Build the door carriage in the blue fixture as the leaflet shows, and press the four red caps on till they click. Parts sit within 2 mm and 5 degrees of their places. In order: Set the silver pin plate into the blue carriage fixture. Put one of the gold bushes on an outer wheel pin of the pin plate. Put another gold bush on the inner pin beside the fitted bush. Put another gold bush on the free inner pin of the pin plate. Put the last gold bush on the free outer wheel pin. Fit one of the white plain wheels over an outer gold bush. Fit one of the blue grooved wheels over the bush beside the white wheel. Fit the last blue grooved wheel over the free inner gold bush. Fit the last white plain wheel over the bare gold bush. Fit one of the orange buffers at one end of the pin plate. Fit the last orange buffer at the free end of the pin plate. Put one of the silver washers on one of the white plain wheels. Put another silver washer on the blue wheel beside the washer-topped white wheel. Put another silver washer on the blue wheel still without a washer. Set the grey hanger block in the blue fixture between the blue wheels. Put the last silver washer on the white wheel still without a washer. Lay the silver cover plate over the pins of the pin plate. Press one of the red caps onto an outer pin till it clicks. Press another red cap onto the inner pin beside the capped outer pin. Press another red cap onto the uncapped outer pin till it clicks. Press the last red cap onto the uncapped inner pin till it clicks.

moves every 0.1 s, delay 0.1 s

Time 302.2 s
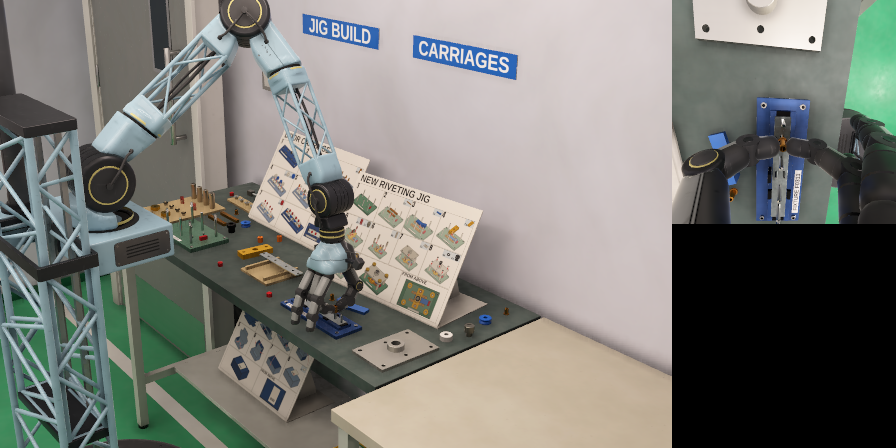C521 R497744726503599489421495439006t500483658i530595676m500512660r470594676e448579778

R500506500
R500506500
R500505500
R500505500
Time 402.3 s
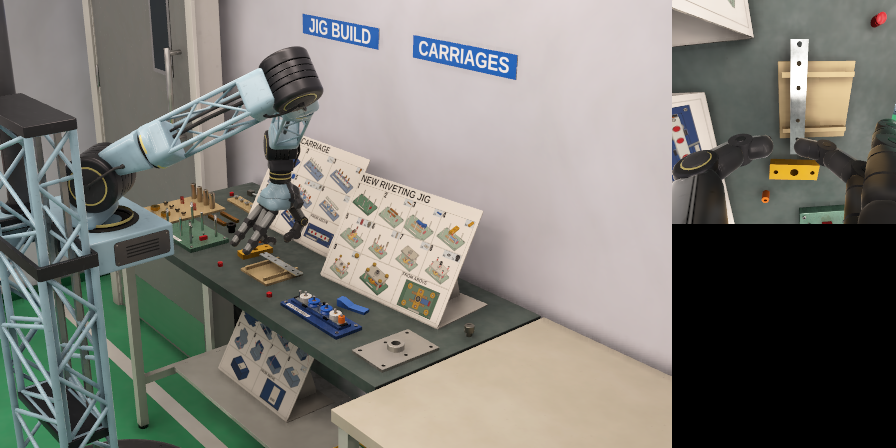C521 R455738832496600496418495443024t500475658i530622660m500522660r470624657e476606735

R472504561501498500500i500503497e503514559
R474505557501498500500e501516555
R477507552
R482510539501499500500i500501499
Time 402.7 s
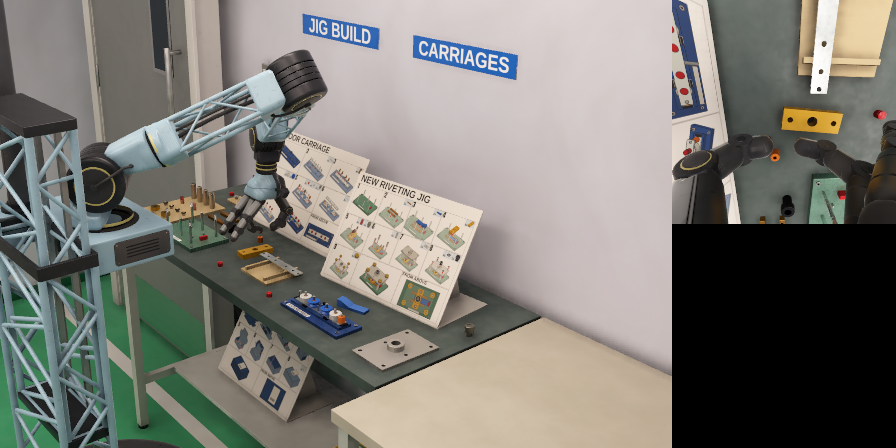C521 R446741853496600496419495441024t500475658i530624657m500522660r470624657e476612760

R487513527501499500500
R494513513
R498512504
R501507500
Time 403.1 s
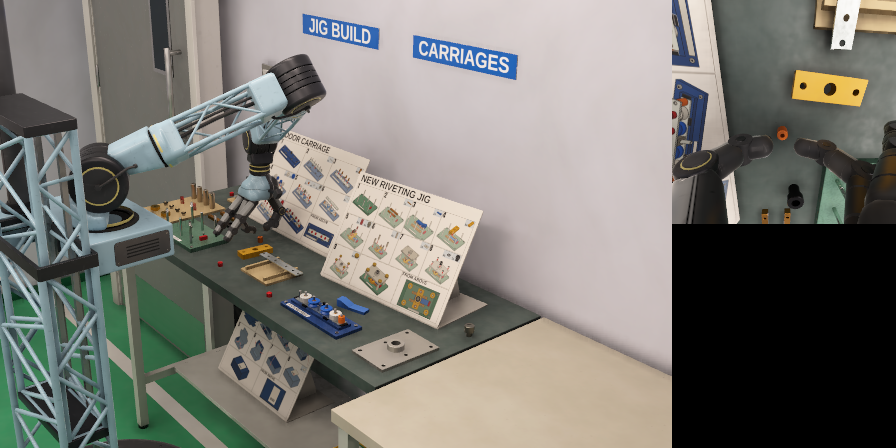C521 R442746860496600497420495441024t500475658i530624657m500522660r470624657e476616768

hold
hold
hold
R500506500e502506501
R500512500e503510502
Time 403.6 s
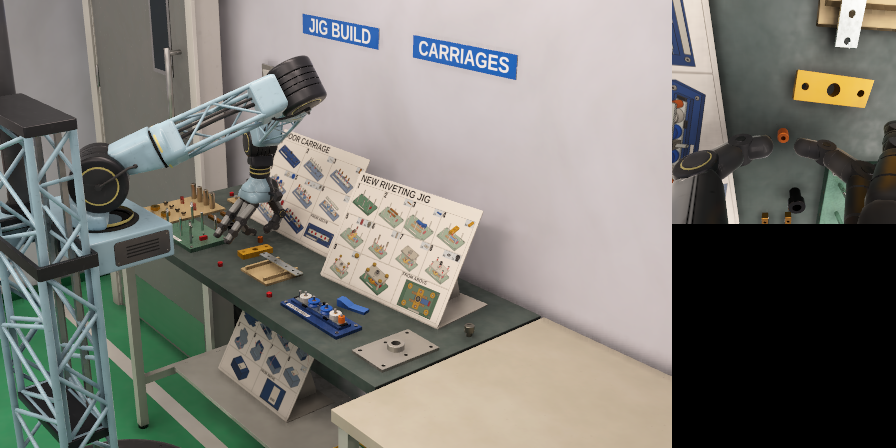C521 R442747860496600497420495441024t500475658i530624657m500522660r470624657e476617769

R499514500e503510503
R499512500
R500510500
R500507500
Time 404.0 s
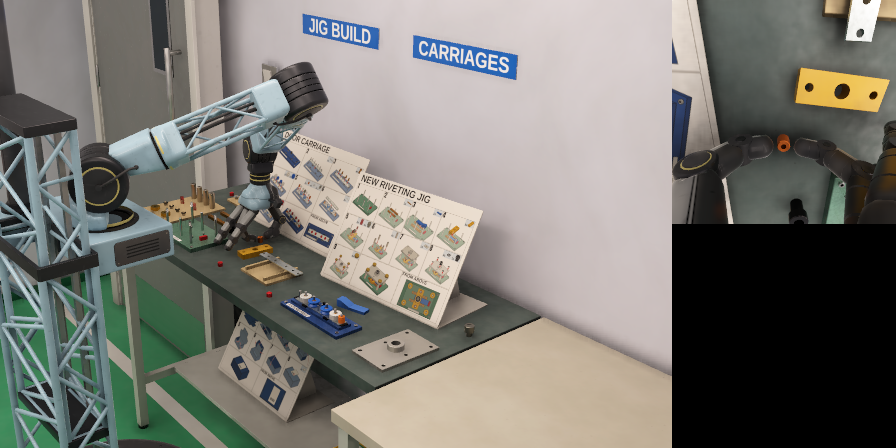C521 R442753860496600497420495441024t500475658i530624657m500522660r470624657e477621770

R500503500
hold
hold
R499500499t500503500m500497500
R499499499t500504500m500495500
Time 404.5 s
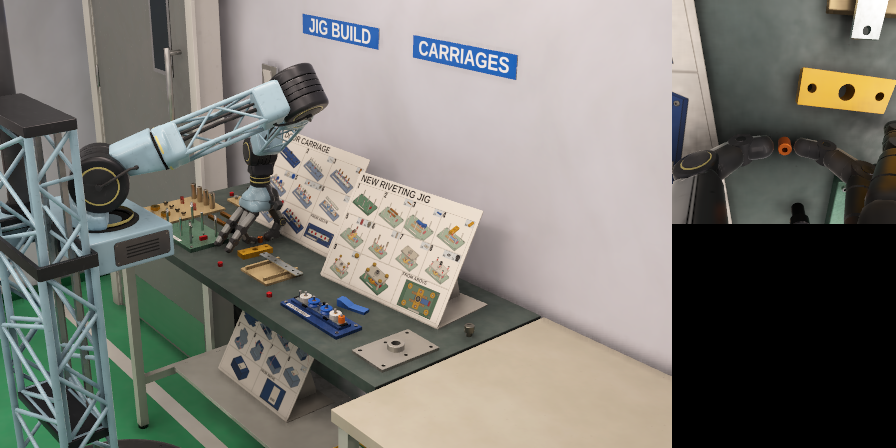C521 R442753860496600497420496441023t500476657i530624657m500522660r470624657e477621770

R500498500
Rt500504500m500495500
Rm500495500
Rt500503500m500495500
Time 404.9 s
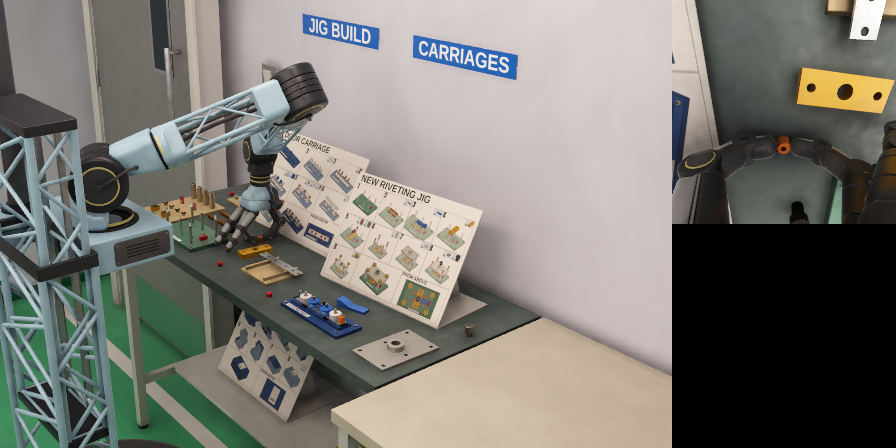C521 R442753860496600497420495441013t500480658i530624657m500516660r470624657e477621770

Rt500499500m500499500
Rt500501499i500497503m500497498r500497503
Rt500503498i500493506m500494496r500493506
Rt500504498m500493496r500493506
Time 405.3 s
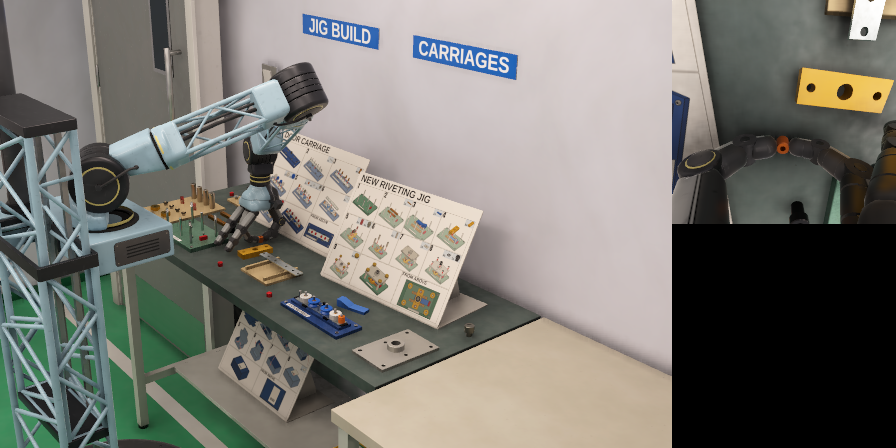C521 R442753860496600497420495441012t500480657i530622659m500515659r470622660e477621770

Rt500505498i500492506m500492497r500492506
Rt500505498i500492506r500492506
R500499500i500492506r500492506
R500492500t500506498i500492505m500492496r500492505
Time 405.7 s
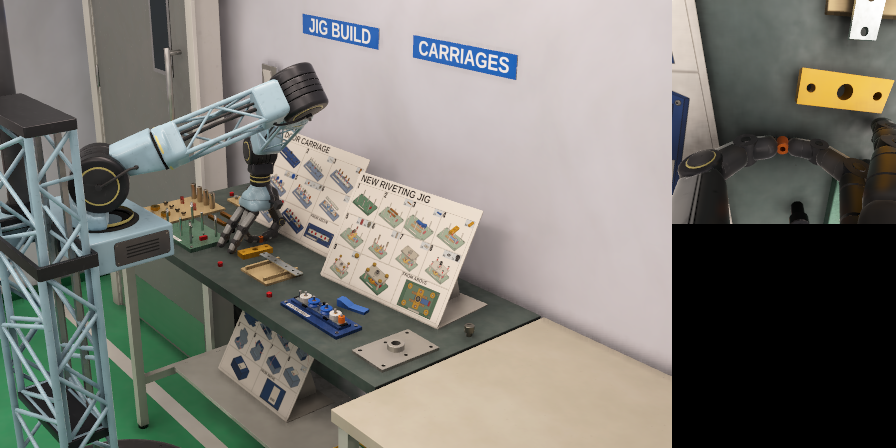C521 R442753860496600497420495441010t500481657i530612667m500514660r470612667e477621770

R500484498i500492505r500492505
R502477492500501500500i500492505r500493504e499487486
R505475484i500492505r500492504
R511478466
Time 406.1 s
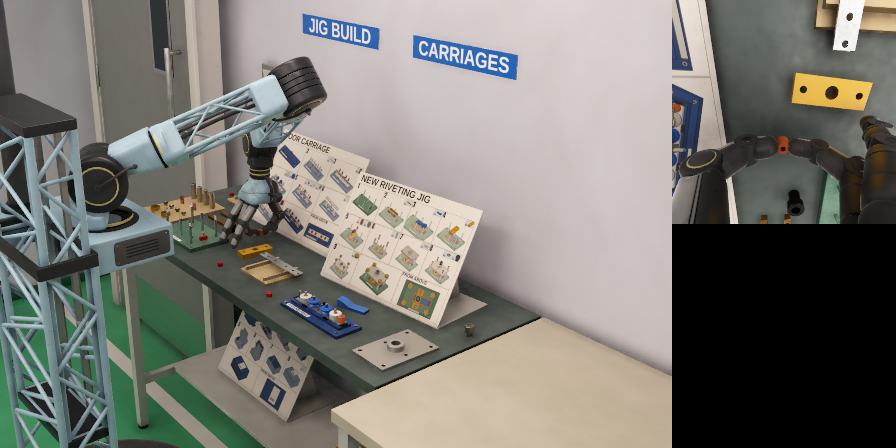C521 R444743855496600497419496441010t500481657i530601674m500514660r470601673e476615764

R516482449i500497501r500494503e500477449
R520488438r500494503e500480440
R521493435499499500500i500499500e498483438
R521495436i500497501r500497501e495485438
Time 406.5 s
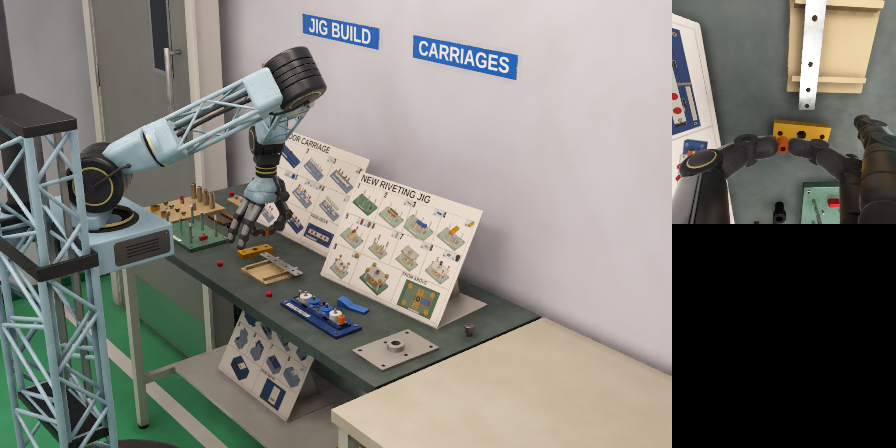C521 R451739833497600498419496441010t500481657i530599675m500514660r470596676e476606741

R521496436e492487438
R521496435i500496501e488487438
R521497435e484487438
R521497435500499500500e480488439
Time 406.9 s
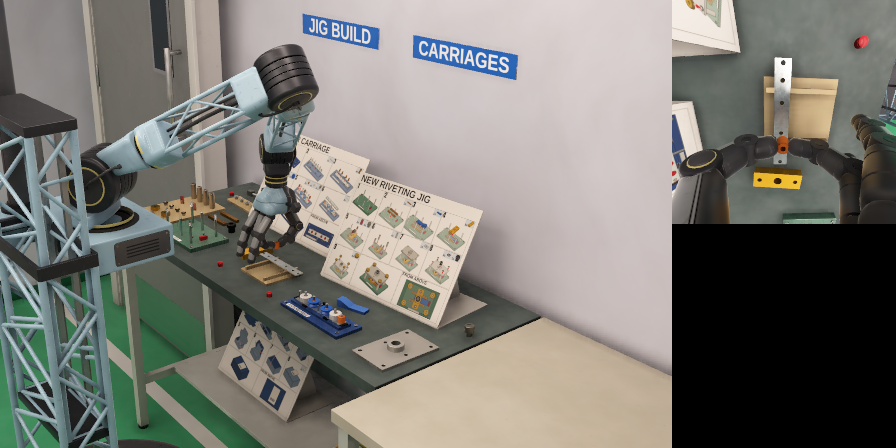C521 R459737806497600498420496440010t500481657i530594676m500514660r470594676e470600714

R521498435e478490440
R521498435e475491443
R521498436499499500500e472492446
R520499439e471494450
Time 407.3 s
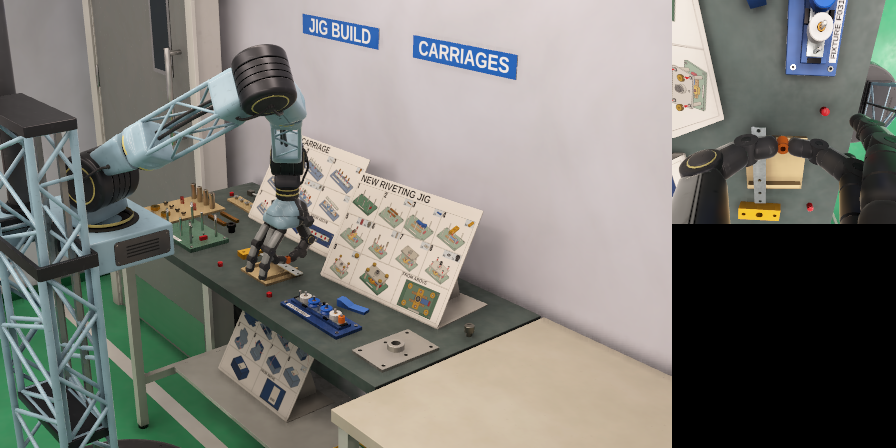C521 R468736779497600498421496439010t500481657i530594676m500514660r470594676e460596689

R518500443e472497455
R515504452e478500465
R511508464e486502476
R507511481
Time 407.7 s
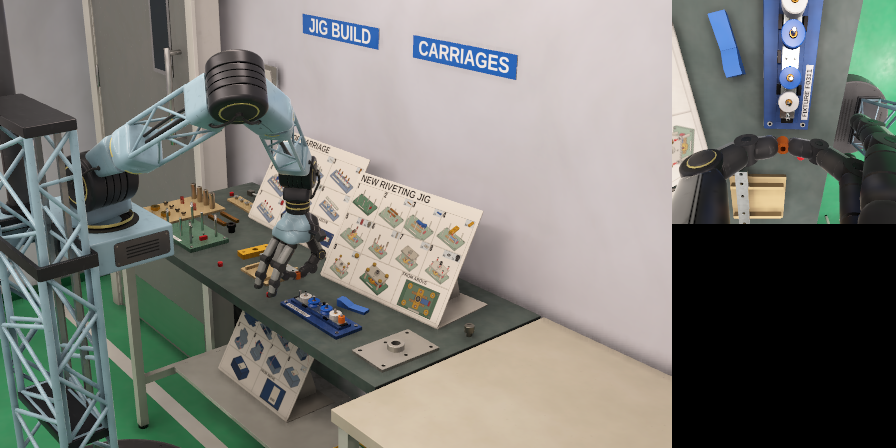C521 R474738758497600498421496439010t500481657i530594676m500514660r470594676e450596673

R503511493
R500508500
hold
R500500500
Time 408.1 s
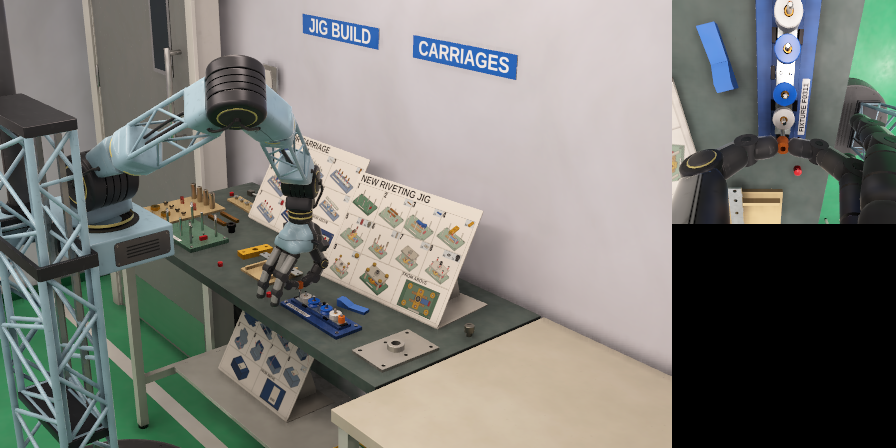C521 R475741757497600498421496439010t500481657i530594676m500514660r470594676e451598673

hold
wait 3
R499502500
R499505499
R499506499
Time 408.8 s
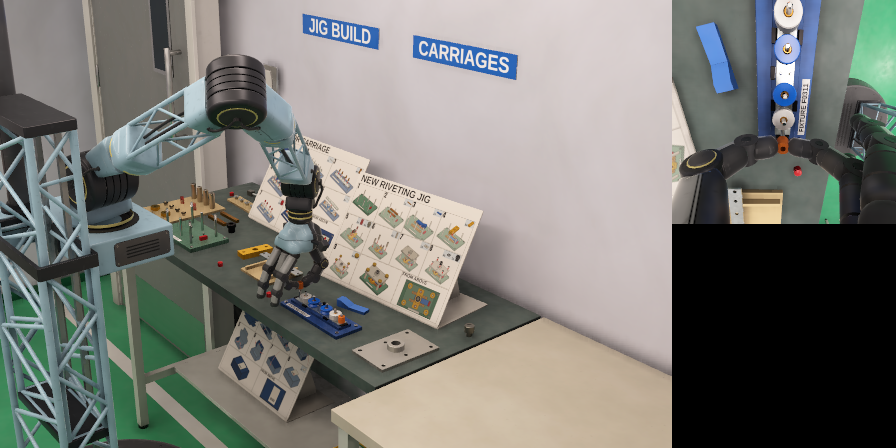C521 R475742756497600498421496439010t500481657i530594676m500514660r470594676e451598673

R500505500
R500505501
R500506501
R500506500
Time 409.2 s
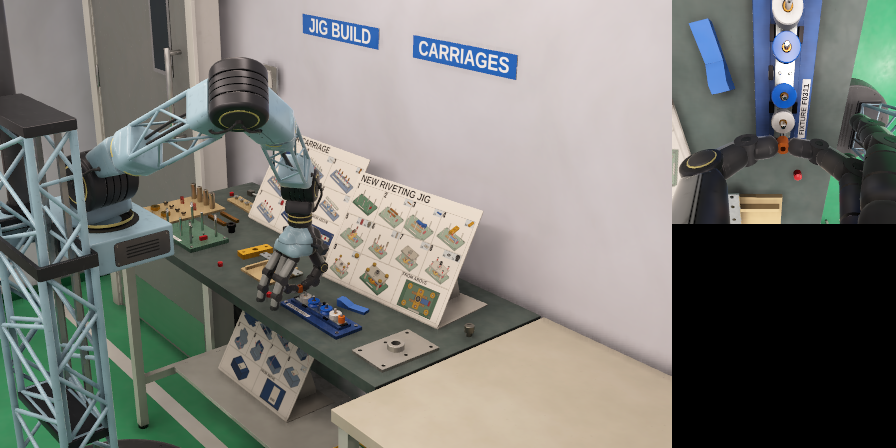C521 R475744756497600498421496439010t500481657i530594676m500514660r470594676e453600673

R499506500
R499506500
R500506500e504507498
R500505500
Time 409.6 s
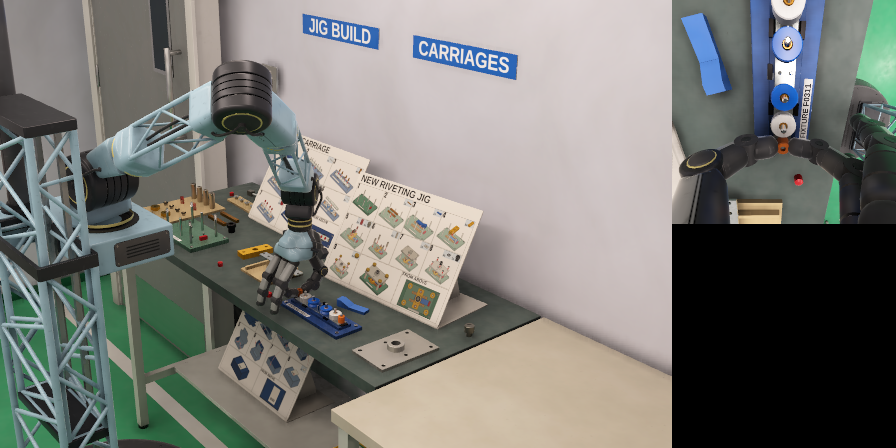C521 R475746756497600498421496439010t500481657i530594676m500514660r470594676e454602673

R500503500
hold
hold
hold
